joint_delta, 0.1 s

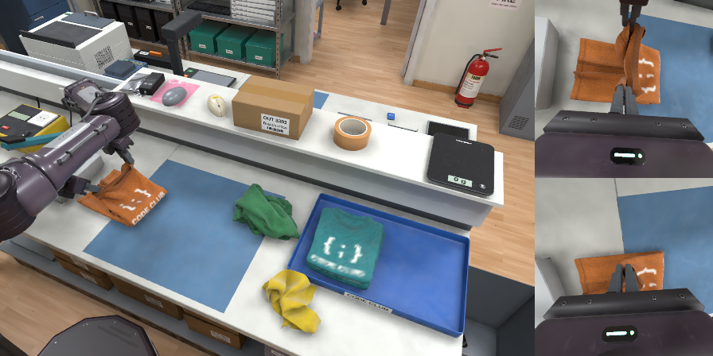R joints 90 5 -107 73 -79 -7 162, 535 -23 120, 16 -14 -98, -5 -99 14, 5. L joints 34 25 -94 122 68 -87 27, 384 -15 121, 57 -14 -81, -5 -99 14, 3. Torso joints 839. Base. Camera -110 -840 975, 63 29 -72, 41 -91 -1

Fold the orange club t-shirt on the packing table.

R500499500499500500500499 L499500501500500500500502
